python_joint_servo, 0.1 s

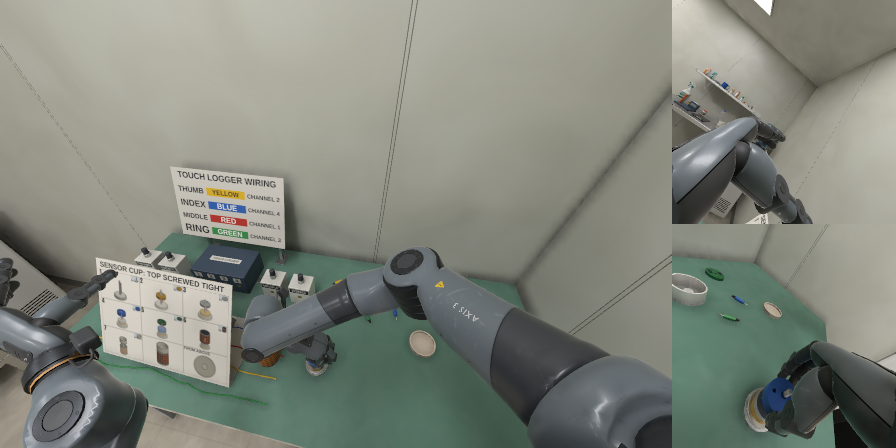R joints 71 7 -103 77 86 -96 -162, 418 5 72, 0 -2 -100, -34 -94 2, 45, tips 17 13 124, 26 75 125, 6 75 125, -14 43 56. L joints -34 15 -1 137 -78 -43 154, 429 386 469, 99 12 -3, 10 -92 -38, 96, tips 17 13 122, 29 -106 123, 6 -107 125, -18 -107 121. Torso joints 793. Base. Camera 134 -11 777, 75 -10 -65, -13 -99 0
right.servo_j([1.239, 0.127, -1.790, 1.336, 1.495, -1.679, -2.833])
right.gripper.move(0.045)
right.move_thumb(0.017, 0.013, 0.124)
right.move_index(0.026, 0.075, 0.125)
right.move_middle(0.006, 0.075, 0.125)
right.move_ring(-0.014, 0.043, 0.056)
left.servo_j([-0.594, 0.259, -0.014, 2.398, -1.364, -0.754, 2.684])
left.gripper.move(0.096)
left.move_thumb(0.017, 0.013, 0.122)
left.move_index(0.029, -0.106, 0.123)
left.move_middle(0.006, -0.107, 0.125)
left.move_ring(-0.018, -0.107, 0.121)
torso.move(0.793)
base.move(0.000, 0.000, 0.000)

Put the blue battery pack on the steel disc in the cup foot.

right.servo_j([1.214, 0.100, -1.806, 1.285, 1.478, -1.661, -2.850])
right.gripper.move(0.030)
right.move_thumb(0.018, 0.031, 0.122)
right.move_index(0.025, 0.067, 0.123)
right.move_middle(0.006, 0.066, 0.123)
right.move_ring(-0.013, 0.042, 0.057)
